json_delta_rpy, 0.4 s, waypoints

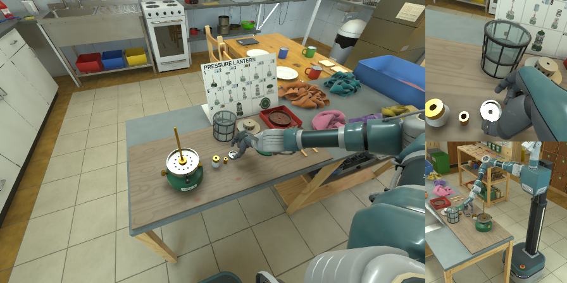R 528 -275 51, 12 40 -91, 97 -26 1, 35, tips 15 13 124, 15 81 126, 6 43 74, -10 41 66, -21 40 60. Base. Head -20 48. Camera 127 -32 622, 63 -23 -74, -34 -94 0

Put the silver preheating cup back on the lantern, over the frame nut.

{"arm": {"position": {"x": -0.4, "y": -1.3, "z": -10.9}, "rotation": {"roll": 0.0, "pitch": 0.0, "yaw": -0.1}, "thumb": {"thumb_x": 0.0, "thumb_y": 1.3, "thumb_z": 0.0}, "index": {"index_x": 0.0, "index_y": -1.4, "index_z": 0.0}, "middle": {"middle_x": -0.2, "middle_y": 0.1, "middle_z": -0.2}, "ring": {"ring_x": 0.0, "ring_y": 0.0, "ring_z": -0.5}, "little": {"little_x": -0.6, "little_y": 0.1, "little_z": -0.4}}, "base": {"forward": 0.1, "left": 0.0, "turn_left": 0.0}}
